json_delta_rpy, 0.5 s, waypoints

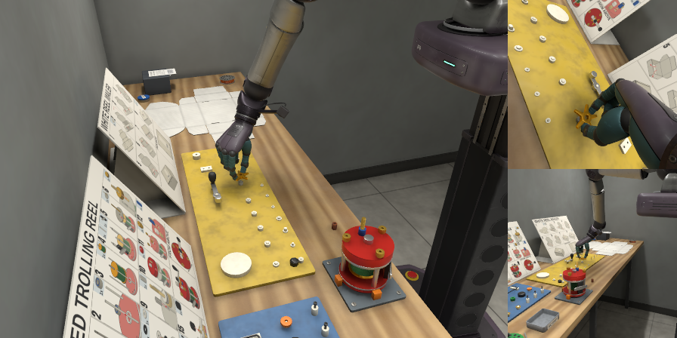R 554 -129 43, 0 0 -100, 73 68 0, 8, tips 16 29 124, 15 60 126, 6 44 66, -10 41 59, -22 41 54. Base. Camera 629 773 614, -11 -84 -53, -99 15 -3

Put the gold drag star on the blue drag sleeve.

{"arm": {"position": {"x": -43.7, "y": 80.0, "z": 54.8}, "rotation": {"roll": -0.1, "pitch": -0.1, "yaw": -1.0}, "grip": 0.00, "thumb": {"thumb_x": 0.0, "thumb_y": 8.0, "thumb_z": -2.0}, "index": {"index_x": 1.0, "index_y": -7.0, "index_z": -2.0}, "middle": {"middle_x": 0.0, "middle_y": 1.0, "middle_z": 0.0}, "ring": {"ring_x": -0.2, "ring_y": 0.1, "ring_z": -0.5}, "little": {"little_x": 0.7, "little_y": 0.0, "little_z": -0.4}}}
